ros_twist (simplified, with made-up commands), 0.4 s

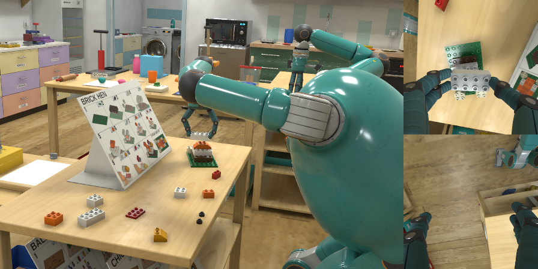R 248 -462 943, 0 0 -100, 0 100 0, 126, tips 0 -75 146, 12 74 147, -12 74 147. L 509 -118 828, -1 1 -100, 95 32 0, 58, tips 0 37 145, 12 -38 146, -12 -37 146. Base. Camera -54 1261 1251, 36 -89 -28, -92 -39 5

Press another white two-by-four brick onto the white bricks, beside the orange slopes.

right_twist: {linear: {x: 0.000, y: 0.000, z: 0.000}, angular: {x: 0.00, y: 0.00, z: 0.00}}
right_gripper: {position: 0.126}
right_thumb: {thumb_x: 0.000, thumb_y: 0.000, thumb_z: 0.000}
right_index: {index_x: 0.000, index_y: 0.000, index_z: 0.000}
right_middle: {middle_x: 0.000, middle_y: 0.000, middle_z: 0.000}
left_twist: {linear: {x: 0.030, y: -0.115, z: -0.022}, angular: {x: 0.01, y: 0.00, z: 0.42}}
left_gripper: {position: 0.043}
left_thumb: {thumb_x: 0.000, thumb_y: 0.000, thumb_z: 0.000}
left_index: {index_x: 0.000, index_y: 0.000, index_z: 0.000}
left_middle: {middle_x: 0.000, middle_y: 0.000, middle_z: 0.000}
cmd_vel: {linear: {x: 0.000, y: 0.000}, angular: {z: 0.000}}
